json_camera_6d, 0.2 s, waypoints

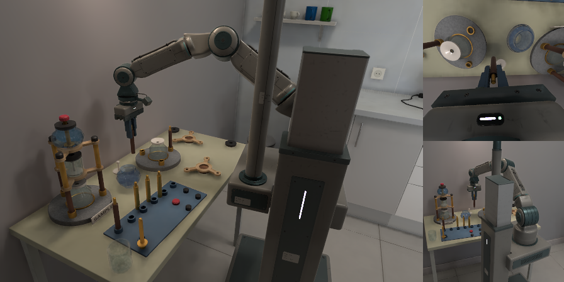R -303 -27 1072, -3 90 43, -38 38 -84, 14. Base. Camera 622, 4 -90 -44
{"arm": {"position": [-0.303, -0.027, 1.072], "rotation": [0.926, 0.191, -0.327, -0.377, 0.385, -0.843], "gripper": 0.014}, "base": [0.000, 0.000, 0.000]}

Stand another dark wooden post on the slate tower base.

{"arm": {"position": [-0.294, -0.038, 1.167], "rotation": [0.925, 0.194, -0.326, -0.377, 0.386, -0.842], "gripper": 0.000}, "base": [0.000, 0.000, -0.001]}
